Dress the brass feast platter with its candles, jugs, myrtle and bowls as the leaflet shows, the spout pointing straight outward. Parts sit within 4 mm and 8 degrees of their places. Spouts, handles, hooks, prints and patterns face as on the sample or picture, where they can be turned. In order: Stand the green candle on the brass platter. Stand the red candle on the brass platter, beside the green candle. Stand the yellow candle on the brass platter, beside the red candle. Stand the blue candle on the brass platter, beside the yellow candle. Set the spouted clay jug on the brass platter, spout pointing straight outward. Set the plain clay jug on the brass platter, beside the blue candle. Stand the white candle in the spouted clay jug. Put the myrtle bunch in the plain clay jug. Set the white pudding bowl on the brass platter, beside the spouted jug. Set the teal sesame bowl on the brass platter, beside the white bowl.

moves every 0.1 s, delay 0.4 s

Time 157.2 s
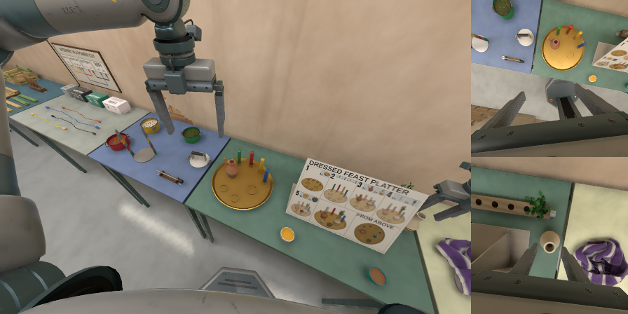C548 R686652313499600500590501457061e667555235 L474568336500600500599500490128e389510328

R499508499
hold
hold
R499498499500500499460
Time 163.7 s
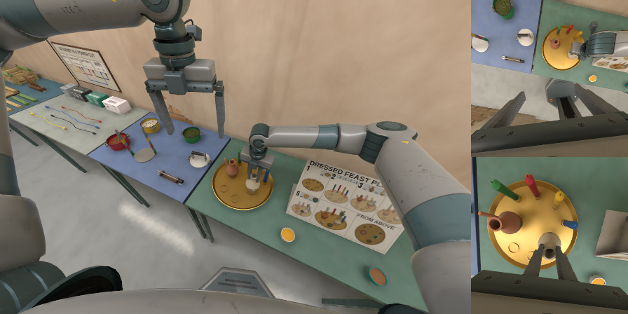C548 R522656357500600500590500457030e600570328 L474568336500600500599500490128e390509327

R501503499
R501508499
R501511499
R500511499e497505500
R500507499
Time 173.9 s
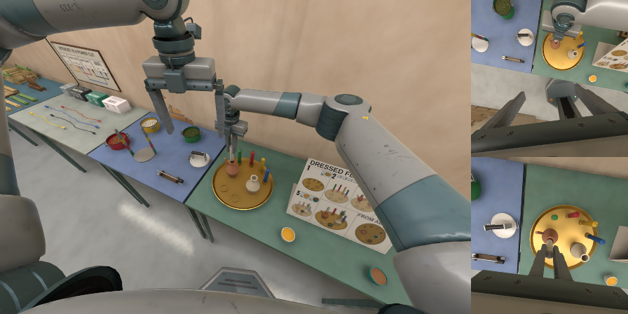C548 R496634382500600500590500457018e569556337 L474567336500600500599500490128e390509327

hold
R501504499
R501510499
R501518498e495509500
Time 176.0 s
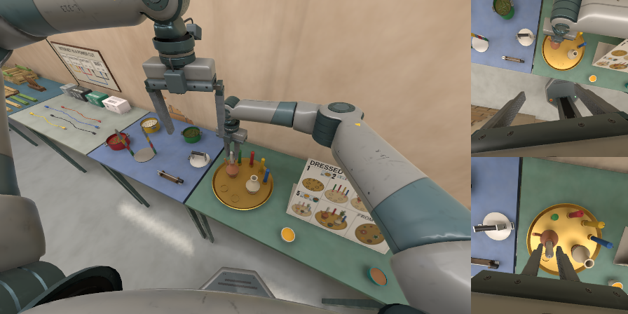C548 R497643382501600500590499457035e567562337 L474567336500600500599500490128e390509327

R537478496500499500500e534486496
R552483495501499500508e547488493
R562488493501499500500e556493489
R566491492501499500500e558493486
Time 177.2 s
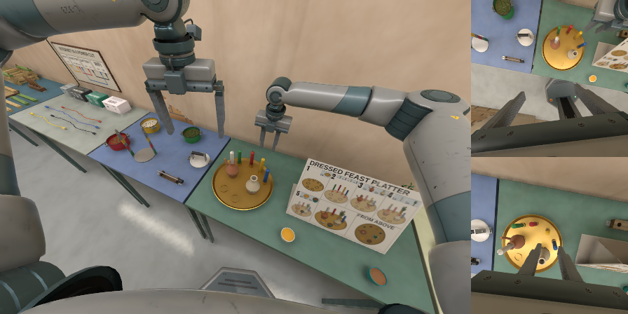C548 R540625377502600504592500460043e606549327 L474568336500600500599500490128e390509327

R564501482503497498500
R563501480503497498500
R563501479502497499500e541500456 Le501502501
R562501478502497499500e537500456
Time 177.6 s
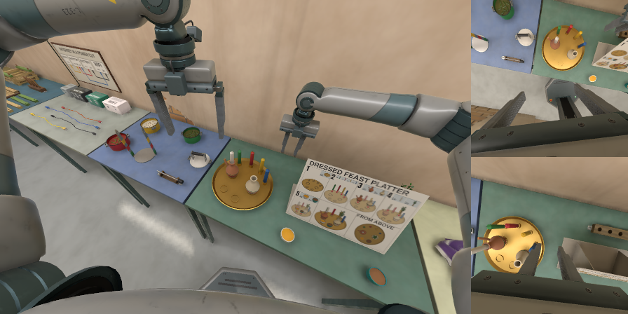C548 R563626372502600508593501464043e625549316 L474568336500600500599500490128e390510328

R562500478501497499500e534498454
R562500478501497499500
R562499477500497499500
R562498477499497500500
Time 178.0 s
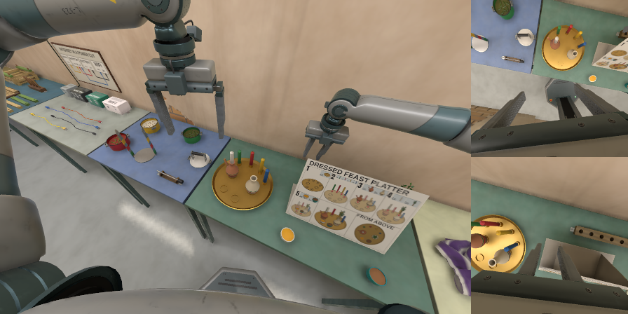C548 R586626366504599512595500467043e642549300 L474568336500600500599500490128e390510328

R562497476
R561497476498498500500
R561498476498498500500e514500461
R561498476498498500500e513499463
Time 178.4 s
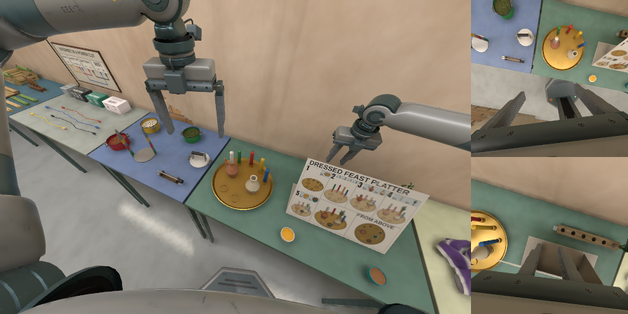C548 R608626358504599513596500471043e654549283 L474568336500600500599500490128e390509328

R561499476499498500500e512500464
R560500475499497499500e510501465
R560502474500496499500e509502466
R560504474502496499500e507502465
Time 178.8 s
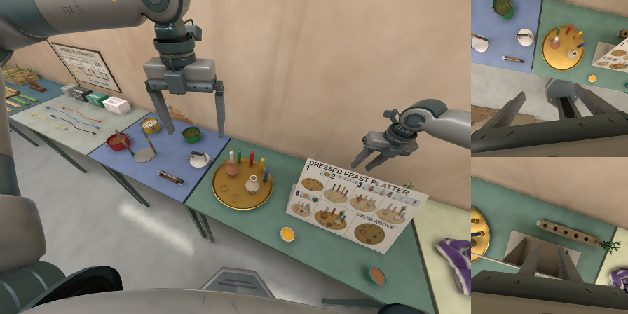C548 R630626350502599511597501474043e661550266 L474568336500600500599500490128e390510328

R559508473504495499500
R557512473507494498500
R554518473510492497500
R550524475514491497500
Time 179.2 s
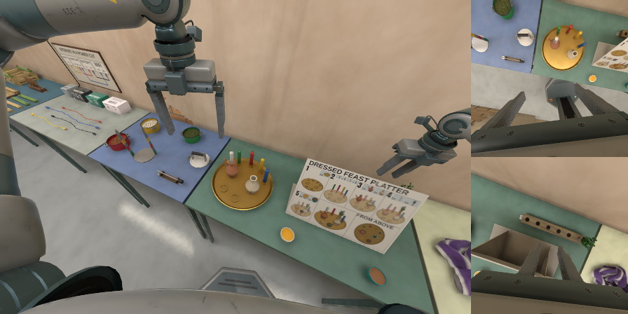C548 R653627342502599511598500478043e665550252 L474568336500600500599500490128e389510328

R542530477517490497500
R534533481519490498500
R526537487520490499500
R520540493520490500500
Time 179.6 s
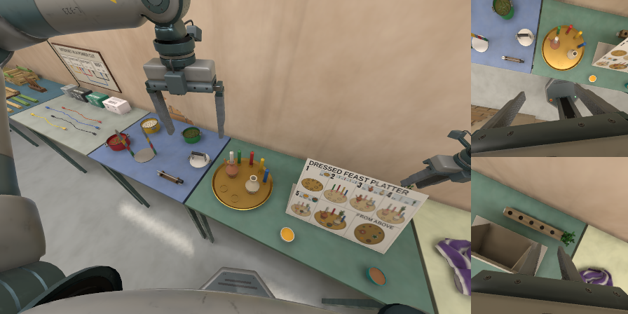C548 R673632333502598520599501486043e667551237 L474568336500600500599500490128e389510328

R515541501517492500500
R510540509514493500500
R505535514511495499500
R503527513
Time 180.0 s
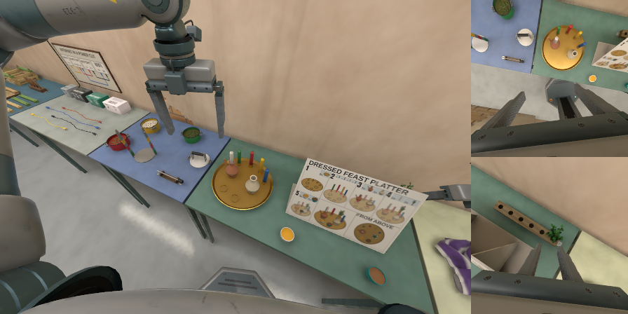C548 R685645327499591542600501499043e667552223 L474568336500600500599500490128e389510328

R500516510
hold
hold
hold
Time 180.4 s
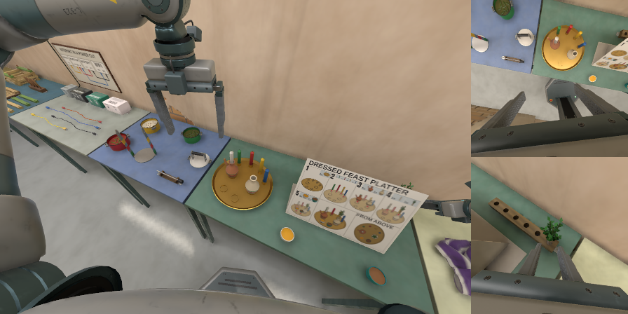C548 R689659330495583556600501508043e667554225 L474568336500600500599500490128e389510328

hold
R499499500
hold
hold
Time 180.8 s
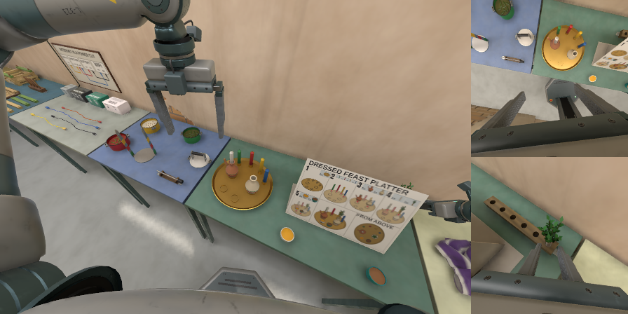C548 R689662332496582557600500508043e667556230 L474568336500600500599500490128e389510328

hold
hold
R498498499
R497497499
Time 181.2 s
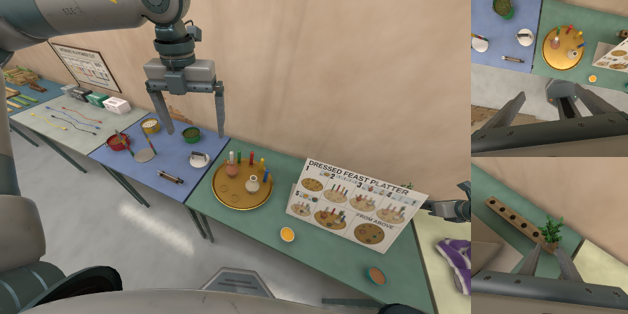C548 R689663332495582557600500508043e667556230 L474568336500600500599500490128e389510328

hold
hold
R498498499
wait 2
R499503503
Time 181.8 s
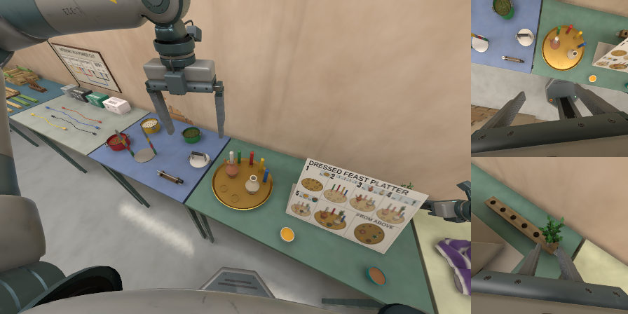C548 R688662332495582557600500508043e667556229 L474568336500600500599500490128e389510328

R498508508
R497516515
R497520519
R498519517e498511531
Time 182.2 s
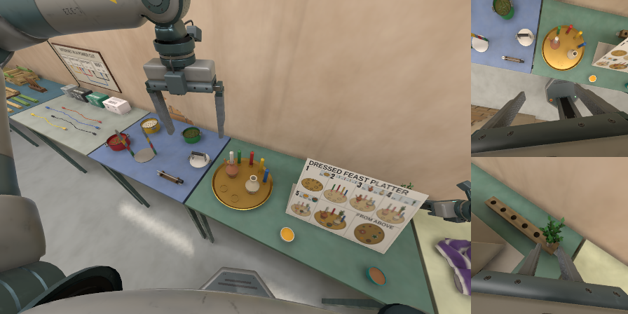C548 R688662332495582557600500508043e667556229 L474568336500600500599500490128e389510328

R498514513
R499507507
hold
hold
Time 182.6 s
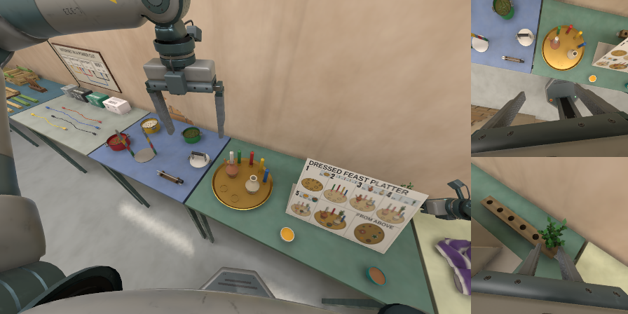C548 R688667337495582557600500508043e667558236 L474568336500600500599500490128e389510328

R499498499501500500474
hold
R499499499
hold
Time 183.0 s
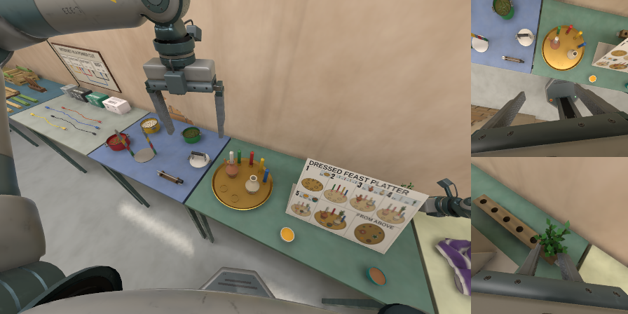C548 R688671340495582557600500508043e666560241 L474568336500600500599500490128e389510328

hold
hold
R499491499
R499481499
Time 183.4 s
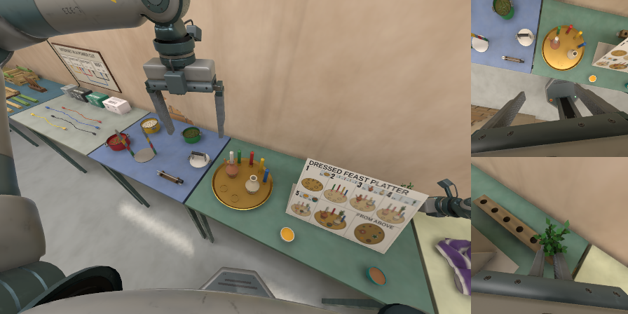C548 R688671340495582557600500508018e666560241 L474568336500600500599500490128e389510328

R499464500
R496451501499500500500
R488444510497498500500
R479447519495496499500
R468458529493495499500
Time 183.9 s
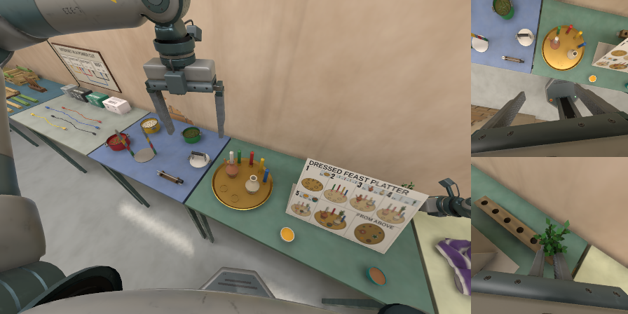C548 R688669340495582557600500508018e666559240 L474568336500600500599500490128e389510328

R458470535492495499500
R449480538493497499500e497492538
R443486536e496492538
R440489532499502500500e496492534
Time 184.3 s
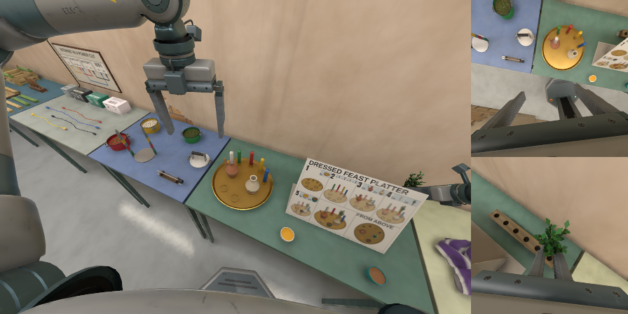C548 R684652344494583555599500510018e667554235 L473568336500600500599500490128e389510328

R438491527501504500500e495494531
R436491524502506500500e494495529
R435492521503507501500e494496530
R434492519504508501500
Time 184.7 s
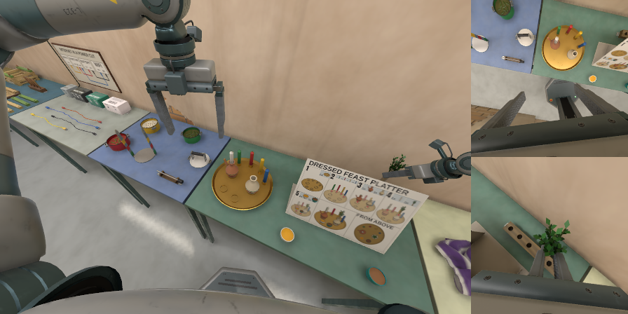C548 R668644356493588547599500514018e666552245 L474568336500600500599500490128e389510328

R433492517504509501500
R432491515503509501500
R433491513501509501500e484499544
R433491511499509501500e479497552
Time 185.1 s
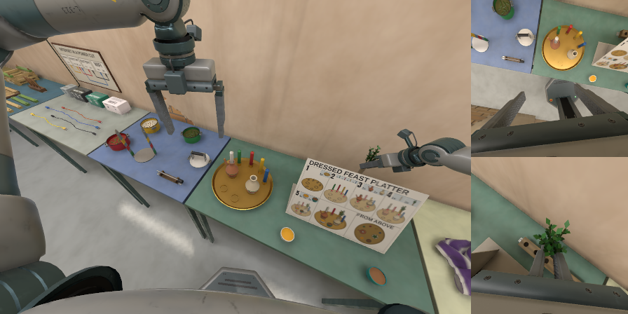C548 R646641366496587549600500508018e665550255 L474568336500600500599500490128e389510328

R433491509497508500500
R432490507495507501500
R432490505493506501500e466492558
R432490502491505501500
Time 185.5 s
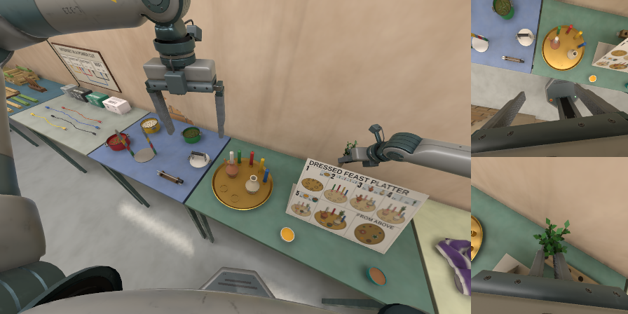C548 R622638372501585552600500497018e661550267 L474568336500600500599500490128e390510328

R431490499491504501500
R431491495492504501500
R431494492494503501500e456495548
R432496488496503501500e457497543
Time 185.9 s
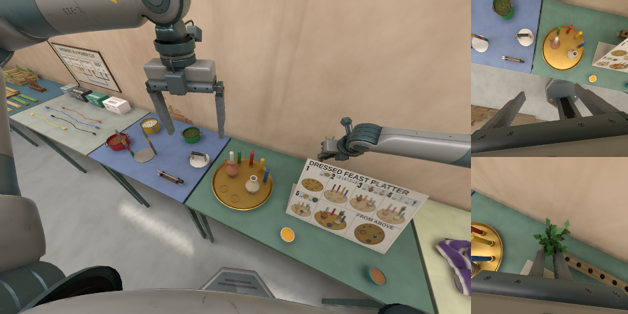C548 R599636375506588547599500487018e652548286 L474568336500600500599500490128e390510328

R433498486499503501500e456499540
R434501483503502500500
R435503480506502499500
R436506478508502498500e449514535
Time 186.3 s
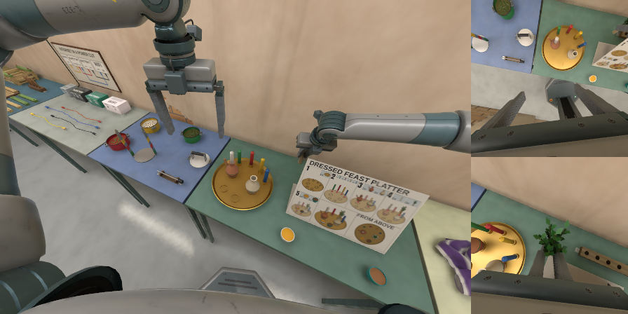C548 R574633374507592538598500482018e638545304 L474568336500600500599500490128e390509328

R437508477510502498500e443516535
R440511477512502498500e438520532
R445511478512502498500
R459513482510501498500
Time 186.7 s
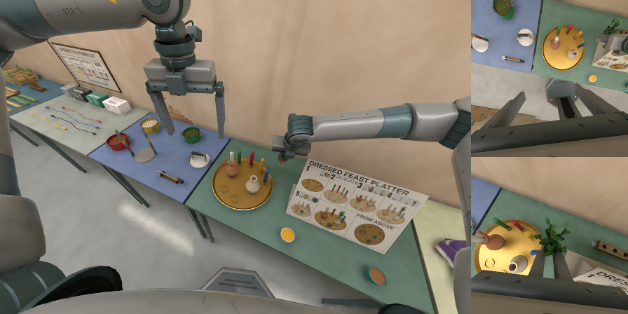C548 R551633369508592539598500479018e622546318 L474568336500600500599500490128e390510328

R474511488507501499500
R488508494
hold
hold
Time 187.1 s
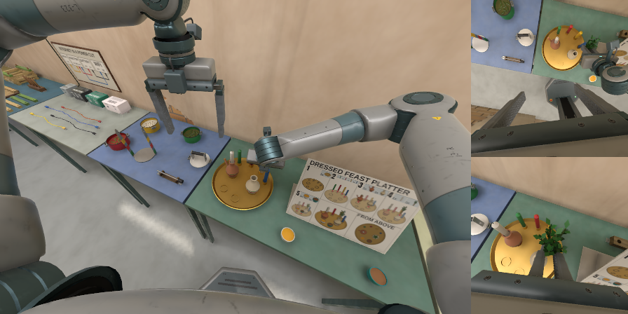C548 R529636361512585551597500476018e601552330 L474567336500600500599500490128e390509328

hold
hold
hold
hold
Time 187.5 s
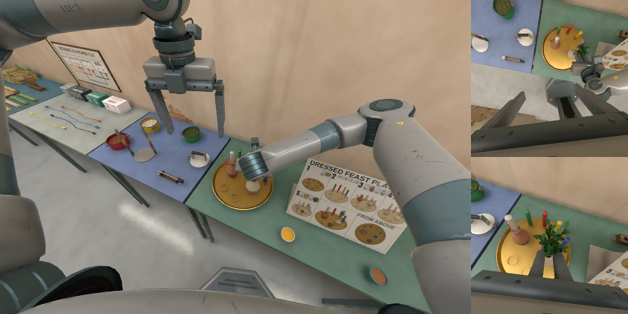C548 R522640358514582556597500476018e592557333 L474567336500600500599500490128e390509328

R502499498
R503500499
hold
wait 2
R500504498
